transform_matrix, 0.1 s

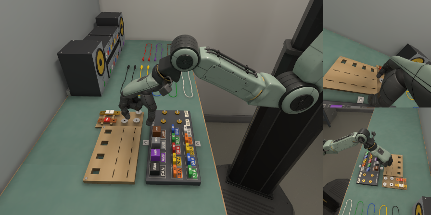R 303 -528 108, 8 0 -100, 4 -100 0, 36, tips 20 18 149, 19 95 150, 8 52 90, -13 48 80. Base. Camera 692 -286 525, -72 -29 -63, -39 92 2
matrix: 0.996 0.041 0.080 0.303 0.041 -0.999 -0.001 -0.528 0.079 0.005 -0.997 0.108; gripper: 0.036; thumb: 0.020 0.018 0.149; index: 0.019 0.095 0.150; middle: 0.008 0.052 0.090; ring: -0.013 0.048 0.080
base: 0.000 0.000 0.000

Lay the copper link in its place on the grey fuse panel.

matrix: 0.983 -0.142 0.115 0.299 -0.140 -0.990 -0.026 -0.549 0.118 0.010 -0.993 0.110; gripper: 0.023; thumb: 0.020 0.027 0.149; index: 0.019 0.084 0.150; ring: -0.013 0.049 0.080
